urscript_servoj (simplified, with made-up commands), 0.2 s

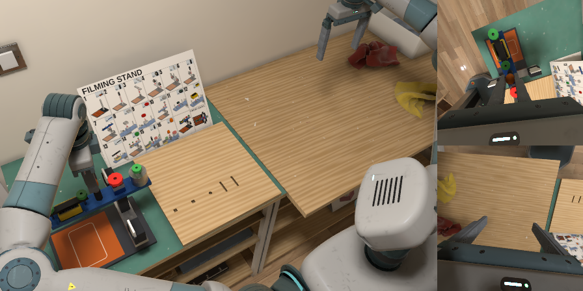R joints 123 40 -108 64 -70 104 -158, 682 -399 348, 0 0 -100, 0 100 0, 128. L joints 130 60 -115 95 109 -99 -64, 563 448 281, 0 0 -100, 99 -11 0, 24. Torso joints 622. Camera -92 431 1123, 57 -30 -76, -44 -90 2
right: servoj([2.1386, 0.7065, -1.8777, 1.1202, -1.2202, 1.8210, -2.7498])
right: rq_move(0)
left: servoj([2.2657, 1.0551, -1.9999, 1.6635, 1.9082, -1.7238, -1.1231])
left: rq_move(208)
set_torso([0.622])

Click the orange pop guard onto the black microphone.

left: servoj([2.2590, 1.0581, -2.0007, 1.6694, 1.9033, -1.7158, -1.1210])
left: rq_move(252)
